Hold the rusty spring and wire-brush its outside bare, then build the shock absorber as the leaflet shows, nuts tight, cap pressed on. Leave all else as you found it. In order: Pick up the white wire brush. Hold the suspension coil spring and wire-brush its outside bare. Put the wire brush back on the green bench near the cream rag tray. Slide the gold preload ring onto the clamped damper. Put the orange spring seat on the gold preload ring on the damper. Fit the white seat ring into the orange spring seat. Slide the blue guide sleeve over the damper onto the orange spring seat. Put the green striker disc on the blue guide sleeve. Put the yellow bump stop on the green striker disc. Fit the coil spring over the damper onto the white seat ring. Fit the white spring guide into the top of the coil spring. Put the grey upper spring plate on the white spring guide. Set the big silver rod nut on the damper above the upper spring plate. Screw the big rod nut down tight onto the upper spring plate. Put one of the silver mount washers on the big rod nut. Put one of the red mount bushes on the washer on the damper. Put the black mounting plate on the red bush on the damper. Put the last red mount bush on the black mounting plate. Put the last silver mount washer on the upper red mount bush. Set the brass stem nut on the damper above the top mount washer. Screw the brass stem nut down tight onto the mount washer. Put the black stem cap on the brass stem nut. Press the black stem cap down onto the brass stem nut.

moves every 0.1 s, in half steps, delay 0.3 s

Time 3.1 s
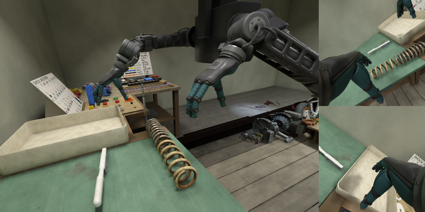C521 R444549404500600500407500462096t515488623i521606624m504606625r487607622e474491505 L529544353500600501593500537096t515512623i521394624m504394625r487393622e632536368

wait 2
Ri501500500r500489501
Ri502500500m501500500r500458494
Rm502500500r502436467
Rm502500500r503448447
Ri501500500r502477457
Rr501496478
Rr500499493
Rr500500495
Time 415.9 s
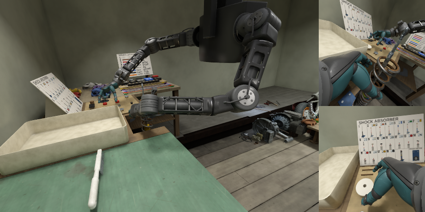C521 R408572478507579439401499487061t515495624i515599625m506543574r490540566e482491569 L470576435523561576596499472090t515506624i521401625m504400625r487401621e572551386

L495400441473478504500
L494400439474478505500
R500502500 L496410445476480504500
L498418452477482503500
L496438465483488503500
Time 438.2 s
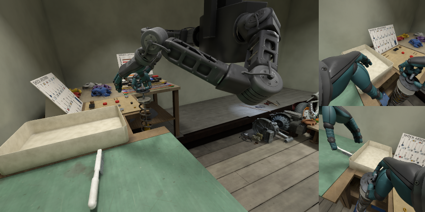C521 R473553441513594468407500462014t518526607i517566608m506545563r490543556e478477552 L467535407498587550600501503091t515506624i521401625m504400625r487401621e572534366

hold
R500500500
R500506500
R499512501
R499516501
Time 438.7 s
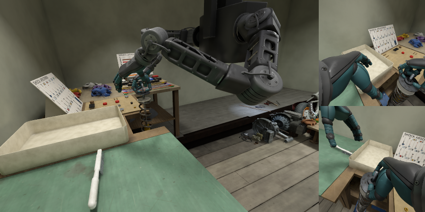C521 R473554441513594468407500462014t516526607i517566608m506545563r490543556e478477552 L467535407498587550600501503091t515506624i521401625m504400625r487401621e572534366

R499520501
R499524501
R499522501
R499518501
R499514501
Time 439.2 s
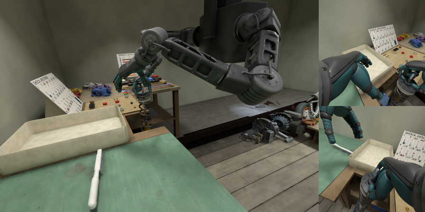C521 R473558441513594468407500462014t515526607i517566608m506545563r490543556e477481551 L467535407498587550600501503091t515506624i521401625m504400625r487401621e572534366

R499510501t502515493
hold
hold
Rt501512495i503487494
Rt500504498i501495498
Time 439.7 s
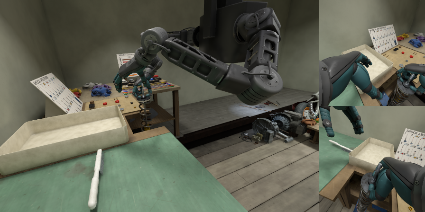C521 R473561441513594468407500462014t516526607i517566608m506545563r490543556e477483551 L467535407498587550600501503091t515506624i521401625m504400625r487401621e572534366

Rt500499500i500501500
Rt499496500i499503500
R499504501t499494501i499505500
Rt498490500i498512499m500499505r500498504
Rt498489501i499509499m500500506r500499505
Rt498490500m500500506r500500506
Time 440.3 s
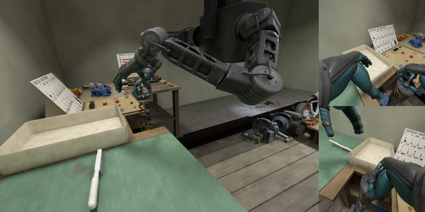C521 R473561441513594468407500462017t516524606i517568608m506545563r490543556e477483551 L467535407498587550600501503091t515506624i521401625m504400625r487401621e572534366

Rt499493500i500502500m500500506r500499506
R504498504i500499500m500499505e500492503
R501490510i500499500r500498503e501486510
R494476517t500499499m500500502e505482517
R488464525t501503499r500500501e508478531
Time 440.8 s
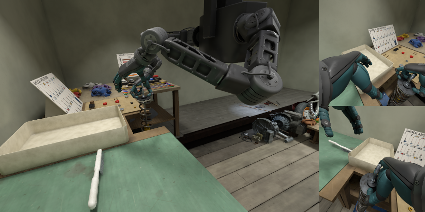C521 R472561441513594468407500462032t515514607i516578607m506544571r490541563e477482551 L467535407498587550600501503091t515506624i521401625m504400625r487401621e572534366

R487460535t501504499e511476543
R484464538t501504499
R488478531 L500504500499500499500
R493486521
hold
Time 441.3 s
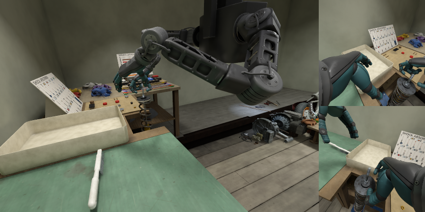C521 R470553448513594468407500462030t516515607i516577608m506544574r490540566e480476560 L467535407498587550600501503091t515506624i521401625m504400625r487401621e572534366

R499498501
hold
hold
Rt500499501i500501502m500500501
Rt501495508i500507510m499501511
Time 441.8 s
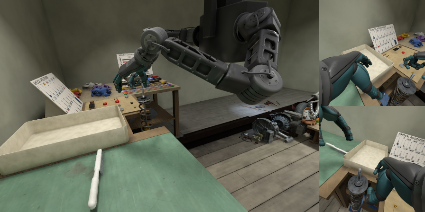C521 R468551452513594468407500462028t516517607i516577608m506544574r490540566e481475563 L467535407498587550600500503091t515506624i521401625m504400625r487401621e572533366

Rt502486515i502518516m498514534
Rt498477515i505524514m499537547
Rt499477508i507519506m501557538
Rt500485502i506509501m502543519
Rt500494500i503502499m501528502
Rt499497500m500512499
hold
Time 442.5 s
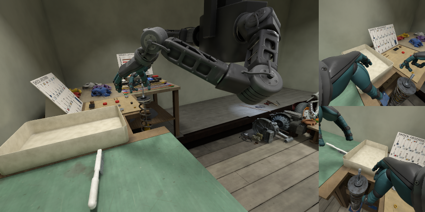C521 R468551452513594468407500462088t516492624i521604625m505587626r490540566e481475563 L467535407498587550600500503091t515506624i521401625m504400625r487401621e572533366

hold
R500498500 L500498500
R500490500e500488500 L500490500e501492499
R500478500e500476500 L500478500e501480499
R500468500e500466500 L500466500e501468499
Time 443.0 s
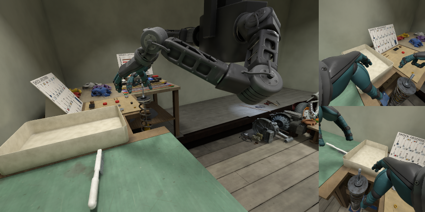C521 R468551452513594468407500462096t515488623i523605624m506606626r490540566e481475563 L467535407498587550600500503091t515506624i521401625m504400625r487401621e572533366

R500460500e500460500 L500458500e500460500
R500450500e501454501 L500452500e499456499
R499448501e503454503 L500450500e497456500
R499454501e501458501 L500454500e500458500
R500456500e500458500 L500456500e500458500
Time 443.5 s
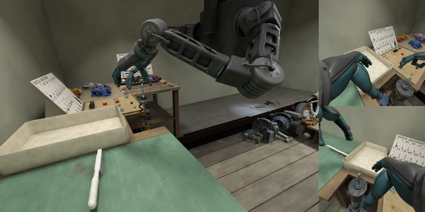C521 R468542452513594468407500462096t515488623i523605624m506606626r490540566e481466563 L467527407498587550600500503091t515506624i521401625m504400625r487401621e572524366

R500460500e499458499 L500460500e501460499
R500460500e500460500 L500460500e500460500
R500462500e500462500 L500462500e501460501
R500458500e500458500 L500456500e500458500
R500458500e500458500 L500458500e500458500
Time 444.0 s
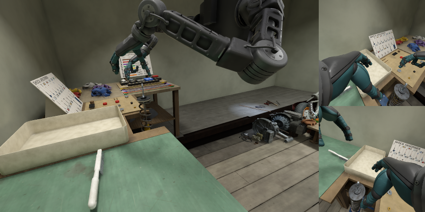C521 R468530452513594468407500462096t515488623i523605624m506606626r490540566e481454564 L467514407498587550600500503091t515506624i521401625m504400625r487401621e572513366

R500460500e500458500 L500460500e501458499
R500460500e500458500 L500462500e501460499
R500462500e499462499 L500462500e500462500
R500460500e500462500 L500460500e500462500
R500462500e500462500 L500462500e500462500
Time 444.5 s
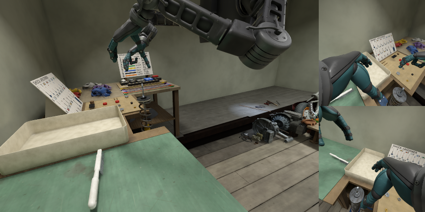C521 R468519452513594468407500462096t515488623i523605624m506606626r490540566e481443564 L467503407498587550600500503091t515506624i521401625m504400625r487401621e572502366

R500462500e500462500 L500462500e500462500
R500462500e500462500 L500462500e501462501
R500462500e499460499 L500462500e501460501
R500466500e499460499 L500466500e503460500
R500474500e499468496 L500476500e504466501
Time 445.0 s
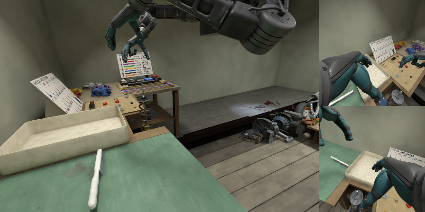C521 R468508452513594468407500462096t515488623i523605624m506606626r490540566e481432564 L467493407498587550600500503091t515506624i521401625m504400625r487401621e572491366

R500486500e499482499 L500486500e504482501
hold
hold
hold
hold
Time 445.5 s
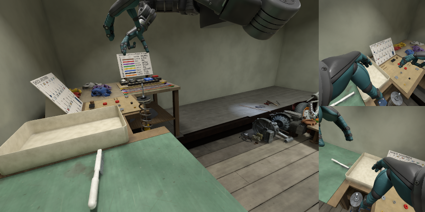C521 R468501452513594468407500462096t515488623i523605624m506606626r490540566e481426563 L467486407498587550600500503091t515506624i521401625m504400625r487401621e572484366

hold
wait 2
B501500500
B508500500
B521500500
B536500500
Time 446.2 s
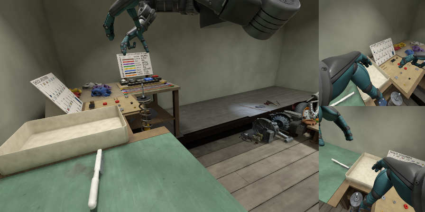C521 R468501452513594468407500462096t515488623i523605624m506606626r490540566e481426563 L467486407498587550600500503091t515506624i521401625m504400625r487401621e572484366

B549500501
B556500501
B559500501
B557500500
B551500500
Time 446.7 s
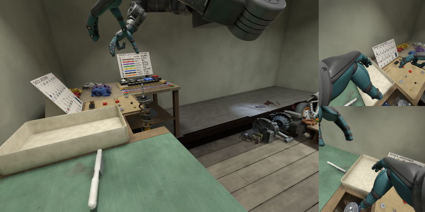C521 R450501444513594468407500462096t515488623i523605624m506606626r490540566e462426555 L448486399498587550600500504091t515506624i521401625m504400625r487401621e554484359

B540500500
B526500501
B511500500
hold
hold
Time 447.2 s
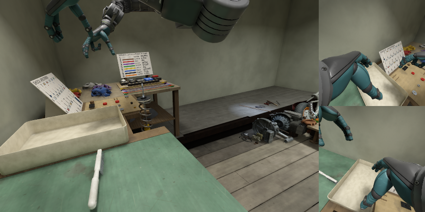C521 R426501434513594468408500462096t515488623i523605624m506606626r490540566e439426546 L425486389498587550600500504091t515506624i521401625m504400625r487401621e531484349

hold
hold
hold
hold
hold
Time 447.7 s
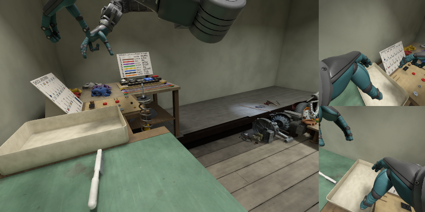C521 R426501435513594468407500462096t515488623i523605624m506606626r490540566e439426546 L425486390498587550600500504091t515506624i521401625m504400625r487401621e530484349

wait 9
R500510508501506499500t500516502i500484502m500490500 L507514501500506500500
R500524523504516499500t500518502i500483502m500489500 L514532503500512500500
R500548542506528497500i500486501m500489500 L525562506500522500500
R497568559509540497500t500511500i500490500m500489500 L535588507500532500500
R499584574513550496500t500511500i500490500m500488500e497538500 L544606510500538500500
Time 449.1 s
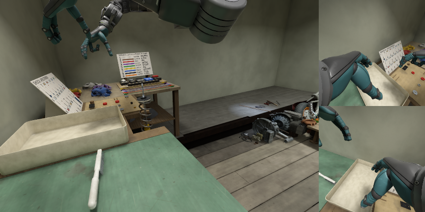C521 R426504437512594469406501467081t515499625i523593626m506598626r490540566e438427546 L427489390500587550600500499091t515506624i521401625m504400625r487401621e532485349

R496592579514556494500t500513500i500490500m500488500e496540493 L548614509500542500500
R496594582514558494500t500511500i500489500m500488500e497544491 L549616510501544499500e517514506
R496594582514558494500i500495500m500489500e499548490 L548616512500542497500e517520517
R495594581513556496500t500502500i500495500m500495500e500550489 L545608509500540500500
R495596583513556496500t500499500e508570500 L542600512500536500500
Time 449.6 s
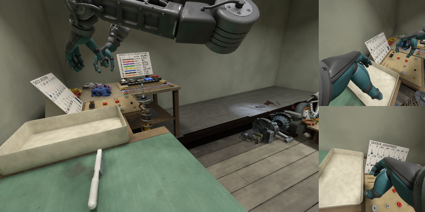C521 R425526457504597476401507514047t515517625i523578626m506581626r490540566e438438547 L439517392518586547593500464091t515506624i521401625m504400625r487401621e540492351

R496594582514558494500t500507499i500494499m500497499r500500499e511572503 L530570507499526501500
R496594582514558494500t500500499i500499500m500499500r500500501e511564494 L517542503499516501500
R492592581514558494500t500501500m500498500e510554490 L507520501499508499500
R492592581514556494500r500500501e511550489
R495586575513552496500e513550487 L500500500500500500500
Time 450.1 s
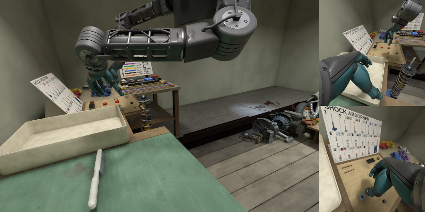C521 R424552479498599487423507564034t515523624i523570625m506574625r490540565e440455546 L449539394530587540580501440091t515506624i521401625m504400625r487401621e542496356

R496576565511546497500e511542489
R498554547509532497500
R497532528504520499500
R497514514501510499500
hold
